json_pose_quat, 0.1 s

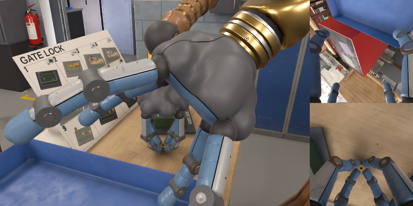R 566 105 873, 0 1 -100, 66 75 1, 17, tips 0 -18 178, 18 0 178, 0 18 178, -18 0 178. L 586 483 1090, 69 32 -64, -49 -45 -75, 195, tips 0 110 179, 110 0 179, 0 -110 179, -110 0 179. Base. Camera 517 700 1274, 10 -90 -42, -99 -10 -2
{"right": {"position": [0.566, 0.105, 0.873], "rotation": [0.001, -0.353, -0.936, -0.004], "gripper": 0.017, "thumb": [0.000, -0.018, 0.178], "index": [0.018, 0.000, 0.178], "middle": [0.000, 0.018, 0.178], "ring": [-0.018, 0.000, 0.178]}, "left": {"position": [0.586, 0.483, 1.090], "rotation": [0.331, -0.811, 0.406, -0.262], "gripper": 0.195, "thumb": [0.000, 0.110, 0.179], "index": [0.110, 0.000, 0.179], "middle": [0.000, -0.110, 0.179], "ring": [-0.110, 0.000, 0.179]}, "base": [0.000, 0.000, 0.000]}

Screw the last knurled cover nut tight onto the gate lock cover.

{"right": {"position": [0.566, 0.103, 0.885], "rotation": [0.002, -0.276, -0.961, -0.003], "gripper": 0.002, "thumb": [0.000, -0.013, 0.174], "index": [0.010, 0.000, 0.173], "middle": [0.000, 0.008, 0.173], "ring": [-0.008, 0.000, 0.173]}, "left": {"position": [0.586, 0.482, 1.089]}}
